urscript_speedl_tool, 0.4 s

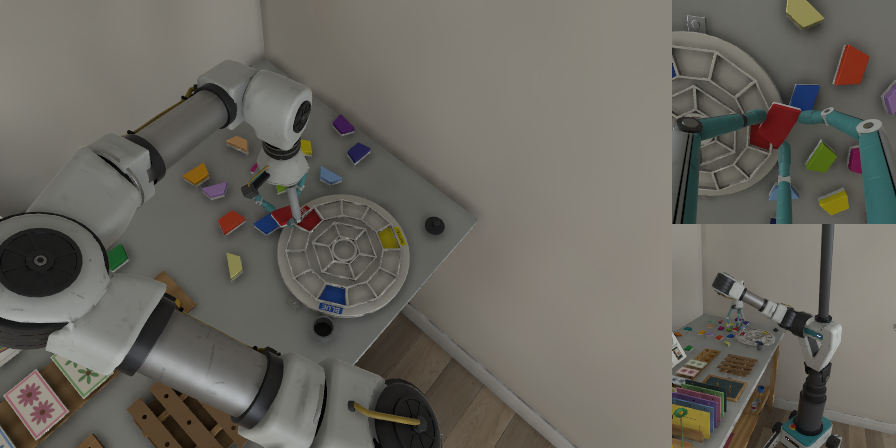R -46 745 417, -1 100 0, -41 0 91, 40, tips 0 -29 200, 22 13 200, -21 13 200. Base. Camera 818, 7 88 46, 100 -7 0

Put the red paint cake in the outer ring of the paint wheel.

speedl(in_tool([-0.079, -0.018, 0.031, 0.00, 0.02, -0.68]), a=5)
rq_move(219)
set_thumb([0.000, 0.000, 0.000])
set_index([0.000, 0.000, 0.000])
set_middle([0.000, 0.000, 0.000])
set_base([0.000, 0.000, 0.000])
